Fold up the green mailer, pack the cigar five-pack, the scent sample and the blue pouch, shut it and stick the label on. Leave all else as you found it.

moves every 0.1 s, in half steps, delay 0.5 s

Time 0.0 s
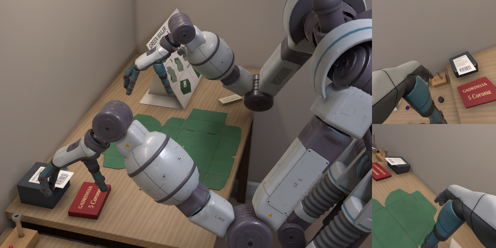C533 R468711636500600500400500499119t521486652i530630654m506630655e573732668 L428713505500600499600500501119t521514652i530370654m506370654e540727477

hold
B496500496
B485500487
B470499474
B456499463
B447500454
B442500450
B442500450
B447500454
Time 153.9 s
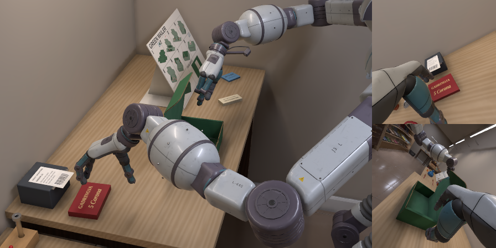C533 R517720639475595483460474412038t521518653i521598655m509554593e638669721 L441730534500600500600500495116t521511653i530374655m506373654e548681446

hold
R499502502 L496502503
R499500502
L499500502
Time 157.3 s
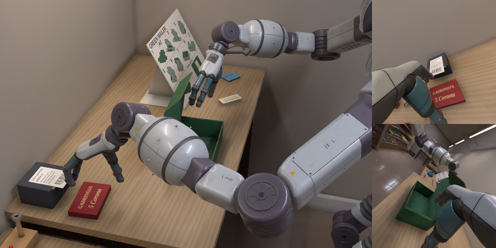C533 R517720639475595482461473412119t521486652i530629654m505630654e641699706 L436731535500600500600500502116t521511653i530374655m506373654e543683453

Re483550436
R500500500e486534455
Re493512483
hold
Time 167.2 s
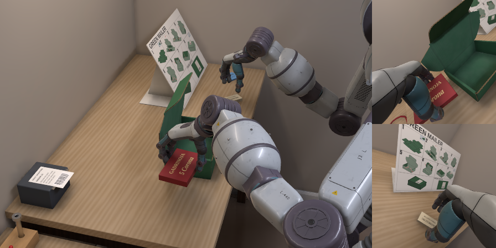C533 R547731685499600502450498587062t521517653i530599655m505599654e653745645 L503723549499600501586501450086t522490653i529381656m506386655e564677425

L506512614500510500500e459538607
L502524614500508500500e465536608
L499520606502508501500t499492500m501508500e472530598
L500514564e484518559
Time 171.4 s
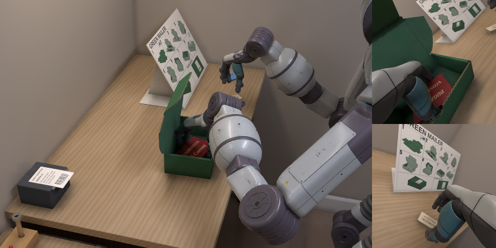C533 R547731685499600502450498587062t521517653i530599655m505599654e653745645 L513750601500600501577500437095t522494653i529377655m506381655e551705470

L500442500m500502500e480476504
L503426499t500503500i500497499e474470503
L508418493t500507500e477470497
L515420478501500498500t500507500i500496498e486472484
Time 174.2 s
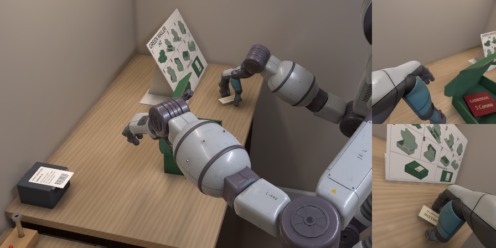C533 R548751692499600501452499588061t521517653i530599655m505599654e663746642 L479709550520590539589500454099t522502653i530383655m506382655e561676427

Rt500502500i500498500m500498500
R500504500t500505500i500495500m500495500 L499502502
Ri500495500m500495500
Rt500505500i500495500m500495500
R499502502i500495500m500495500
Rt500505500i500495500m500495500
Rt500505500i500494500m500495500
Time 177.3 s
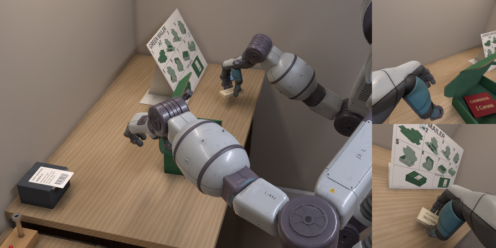C533 R547738689498600502448497586036t521525654i530580655m505581655e658745645 L478709551520590539589500454065t522485653i530398655m506399655e561676427

R467478395498454499500 Lt500494499i500505499m500503499
R465480394497456501500 Lt500498500i500501500m500501500
R465484394497458501500 Li500499500
R463486393497458501500
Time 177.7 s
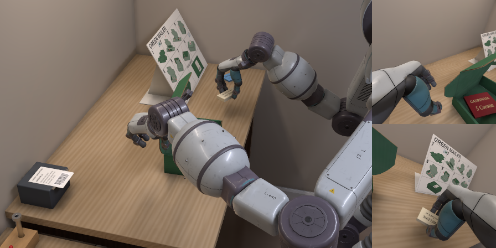C533 R541732669498600502428497569036t521525654i530580655m505581655e655745645 L478709551520590539589500454046t522475653i530408655m506408655e561676427

R462490392498458499500
R461494394498458499500t500508499
R458498395497456501500e452484512
R458502395497456501500e450478529
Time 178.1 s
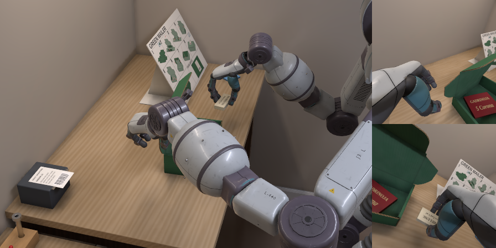C533 R534727646498600502409498542035t521525654i530580655m505581655e648744644 L478709551520590539589500454039t522472653i530413654m506412654e561676427

R457506397497462501500e449482508
R458510395496466500500e446482505
R459514393496468500500e445478508
R460516405497472501500e450482493
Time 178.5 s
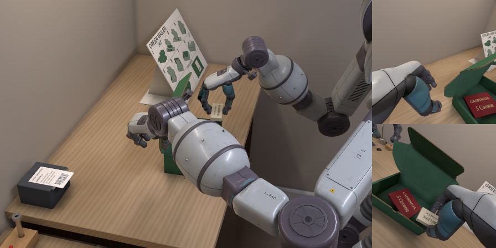C533 R526724623498600501401498512036t521525654i530580655m505581655e638743642 L478709551520590539589500454042t522473653i530411655m506411655e561676427

R474510440497484501500
hold
hold
hold
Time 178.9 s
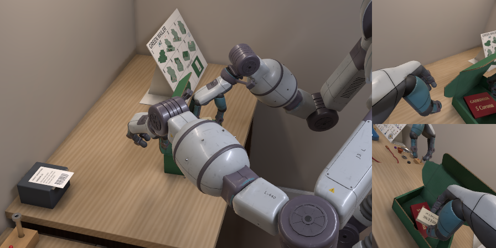C533 R517725600498600501402498482036t521525654i530580655m505581655e626739645 L478709551520590539589500454042t522473653i530411655m506411655e561676427

R500500500
hold
R499500497 L499500497
R499500497 L502500496
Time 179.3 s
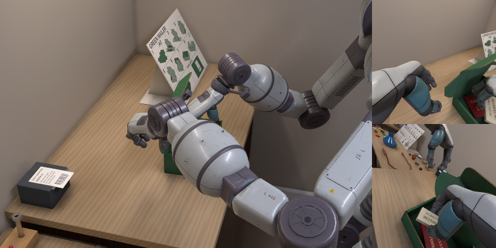C533 R511728586498600500405499470036t521525654i530580655m505581655e618736643 L478709551520590539589500454042t522473653i530411655m506411655e561676427

hold
hold
hold
R489514504500496500500
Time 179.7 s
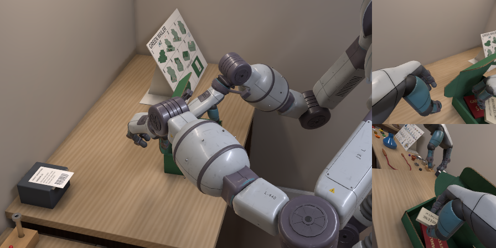C533 R512727586498600499405498470036t521525654i530580655m505581655e619736643 L478709551520590539589500454042t522473653i530411655m506411655e561676427

R480530508500494500500
R485546508 L500500500
R494556504
R500558500
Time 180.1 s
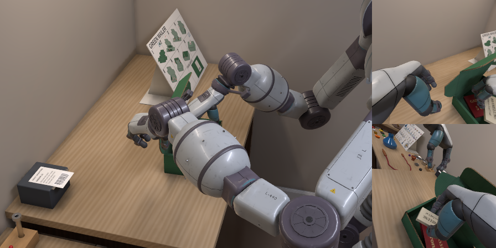C533 R512727586498600499405498470036t521525654i530580655m505581655e619736643 L479709550520590539589500454042t522473653i530411655m506411655e561676427

R500550500
R500538500
R500526500
R500512500
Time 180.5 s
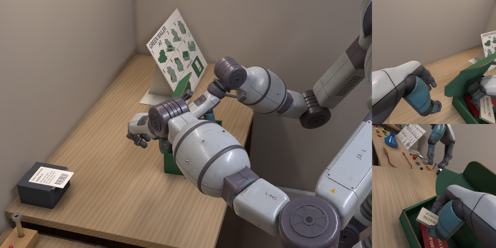C533 R509733587498600499405498467036t521525654i530580655m505581655e620737644 L478709550520590539589500454042t522473653i530411655m506411655e561676427

hold
hold
Rt500506499i500496499
Rt500502500i500498500m500499500
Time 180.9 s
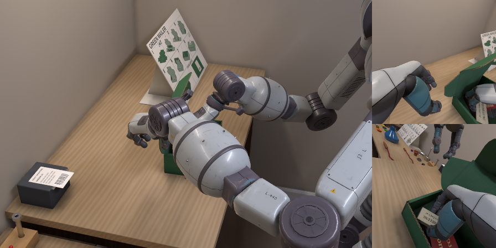C533 R509744587498600499405498467036t521525654i530580655m505581655e625739644 L479709550520590539589500454042t522473653i530411655m506411655e561676427

Rt500499500i500501500m500501500
hold
Rt500499500i500501500m500501500
Rt500499500i500501500m500501500
Rt500497500i500503500m500503500
Rt500495500i500509500m500508500
Rt501493500i500517499m500512500
Rt501492500i500517499m500513500
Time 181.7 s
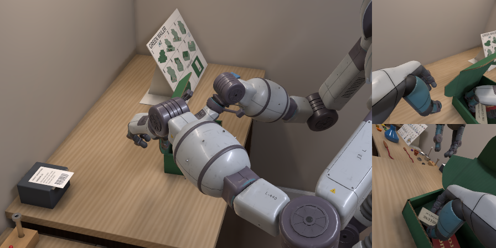C533 R509746587498600499405498467038t521523654i530582655m505583655e626739644 L479709550520590539589500454042t522473653i530411655m506411655e561676427

Rt500491500i500512500m500512500
Rt500490500i500508500m500511500
Rt500494500i500505500
hold
Rt500501500
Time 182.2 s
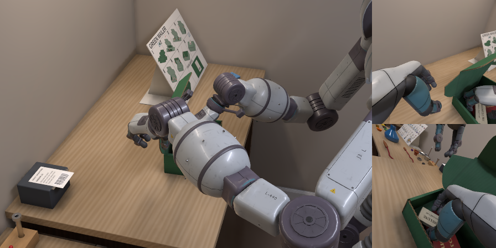C533 R509746587498600499405498467056t521517654i530595655m505593655e626739644 L479709550520590539589500454042t522473653i530411655m506411655e561676427

R500498500t500502500
R500492500
R500478500
R502460501
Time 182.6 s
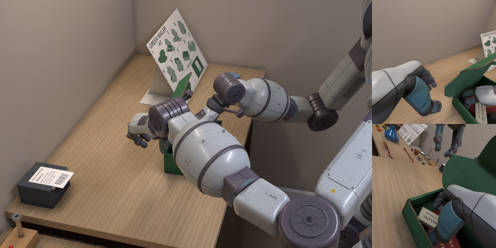C533 R509746587498600499405498467078t521507654i530606655m505606655e626739644 L479709550520590539589500454042t522473653i530411655m506411655e561676427

R506440501
R513428506
R526436528500506500500
R537454556501512498500
R544474584501518498500
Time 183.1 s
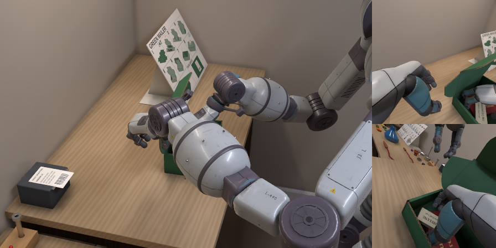C533 R509744587498600499405498467077t521509654i530606655m505606655e625739644 L479709550520590539589500454042t522473653i530411655m506411655e561676427

R544488602499520497500
R545496609499522497500
R540496600501520498500
R525498562503512499500
